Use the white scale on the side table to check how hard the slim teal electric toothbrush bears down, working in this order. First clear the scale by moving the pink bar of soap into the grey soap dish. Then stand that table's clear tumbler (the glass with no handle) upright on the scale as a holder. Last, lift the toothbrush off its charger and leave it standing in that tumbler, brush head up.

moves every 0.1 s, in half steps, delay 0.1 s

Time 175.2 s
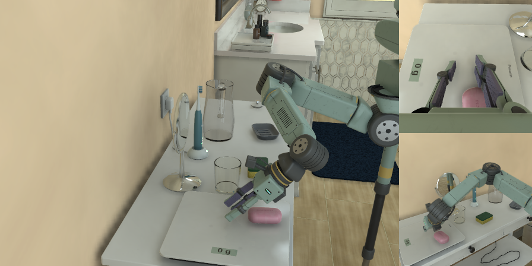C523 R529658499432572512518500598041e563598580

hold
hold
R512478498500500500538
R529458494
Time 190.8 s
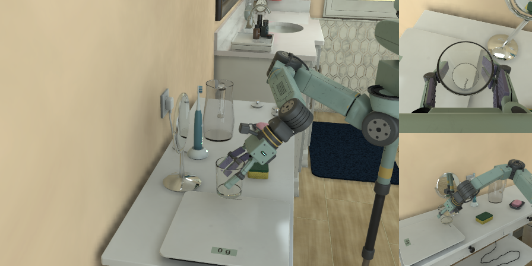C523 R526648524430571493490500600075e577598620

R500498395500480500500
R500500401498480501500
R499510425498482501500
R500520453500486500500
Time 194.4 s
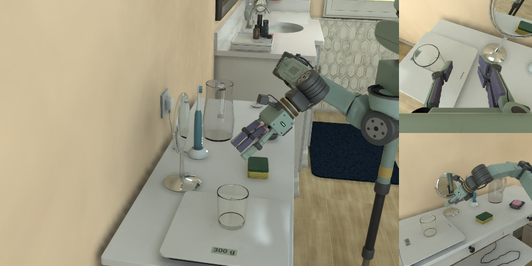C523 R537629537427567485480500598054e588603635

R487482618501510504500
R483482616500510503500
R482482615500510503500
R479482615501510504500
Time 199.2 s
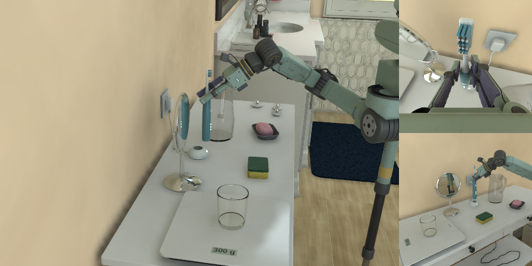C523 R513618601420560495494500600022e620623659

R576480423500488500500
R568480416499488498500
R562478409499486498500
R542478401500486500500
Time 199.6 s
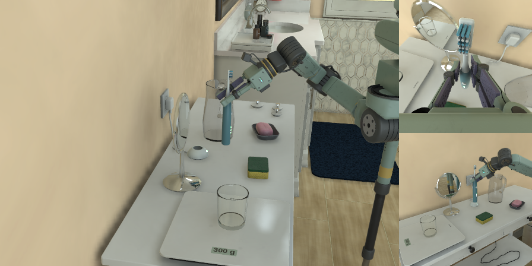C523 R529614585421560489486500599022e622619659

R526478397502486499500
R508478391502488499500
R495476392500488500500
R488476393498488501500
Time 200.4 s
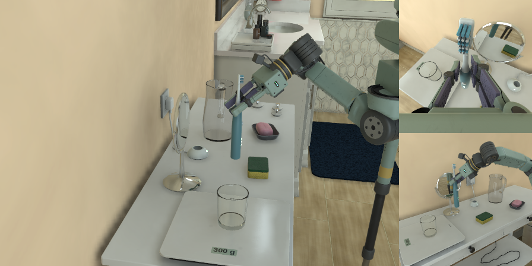C523 R531605540424560476469500595022e596598641

R488490393498488501500e431484422
R488492393498488501500e426504419
R488498393500488500500e435500417
R489498394500488500500e438508414
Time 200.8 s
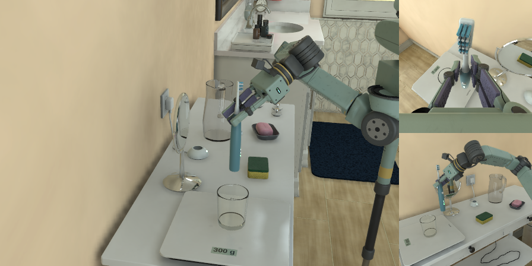C523 R528603517426561469461500592022e582594624

R491498406498490501500e443518420
R492500428498492501500e460516440
R494500453
R500498479
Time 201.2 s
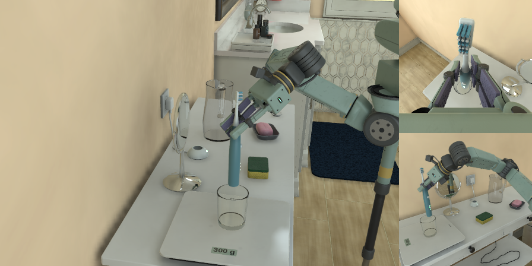C523 R527603499428560465456500590022e571595606

R499498493500498500500
hold
hold
hold
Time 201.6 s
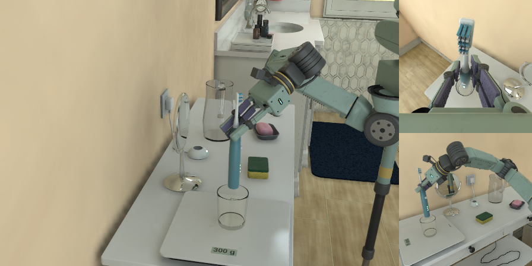C523 R527603498429560464455500589022e570595605

R501520502
R501544502
R500568500
R500578500
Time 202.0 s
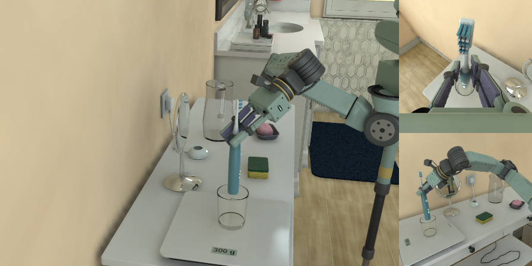C523 R527609498429560464455500589022e570597606

R500578500
R501564502
R501544502
R501528502
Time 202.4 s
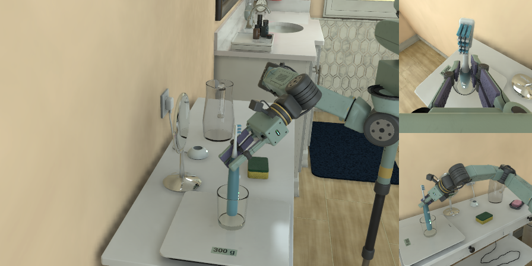C523 R527624498429560464455500589022e569604608

R500516500
R500512500
hold
hold
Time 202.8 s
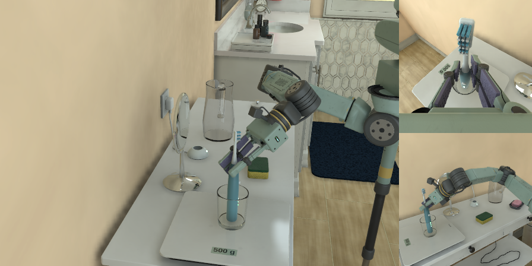C523 R527627498428560464455499589022e568606609

R500500500
hold
hold
hold
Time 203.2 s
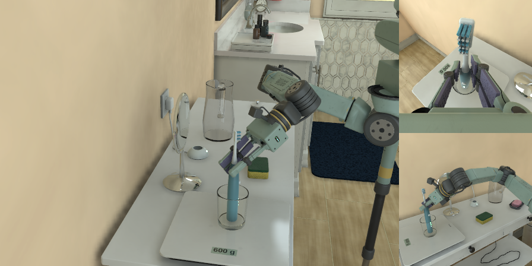C523 R527627498429560464455499589022e568606609

R500500500500500500515
hold
hold
hold
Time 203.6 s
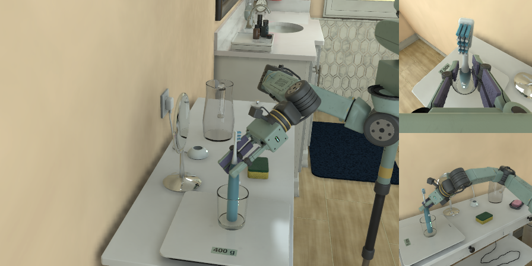C523 R527627498429560464455499589032e568606609

hold
hold
R504498502500500500537
R518492509
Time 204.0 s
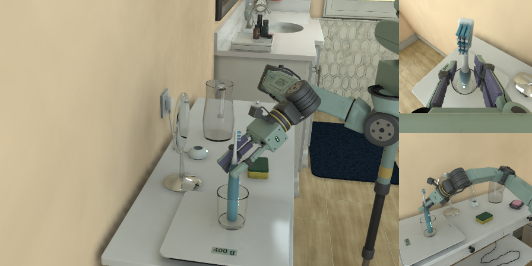C523 R527627498429560464455499589038e568606609

R535482517
R553472526
R561464529
R561464529
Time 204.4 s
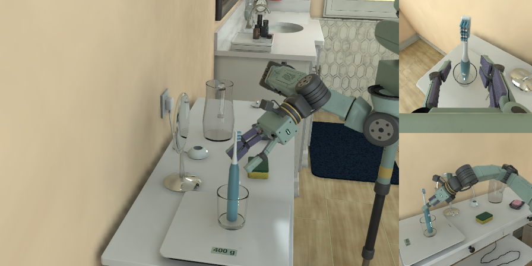C523 R536621503428560464455500589071e571603613

R556468526
R540478519
R525486511
R510494505
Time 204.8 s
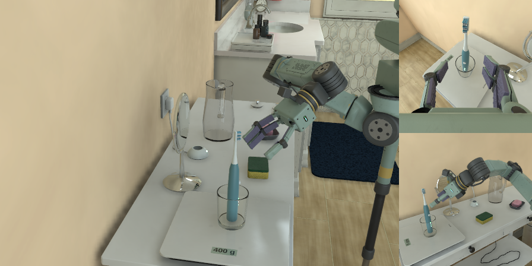C523 R545616507428560464455500589074e574600616

hold
hold
hold
hold
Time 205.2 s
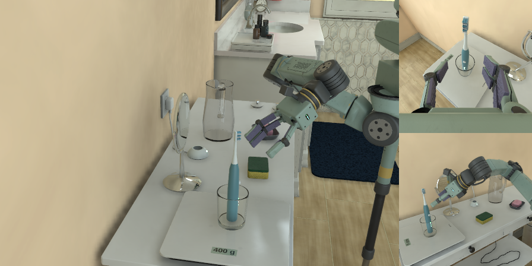C523 R546616507429560464455499589074e574600616

R500500500
hold
hold
hold
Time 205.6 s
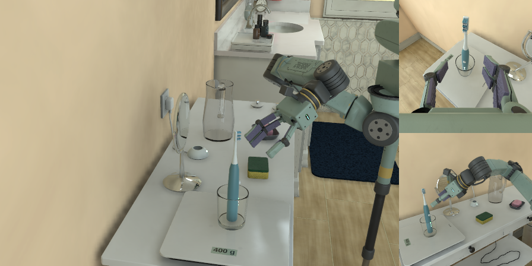C523 R546616507429560464455499589074e574600616

hold
hold
hold
hold
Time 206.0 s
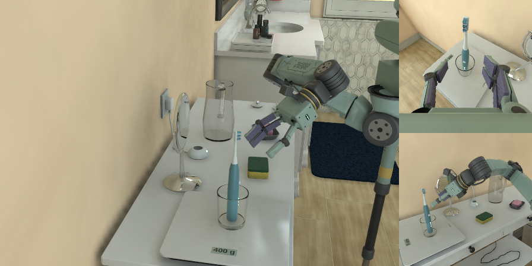C523 R546616507429560464455499589074e574600616

hold
hold
hold
hold
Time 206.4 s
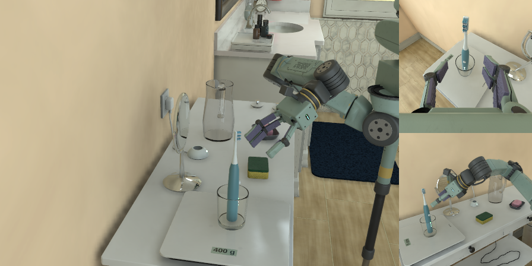C523 R546616507429560464455499589074e574600616

done
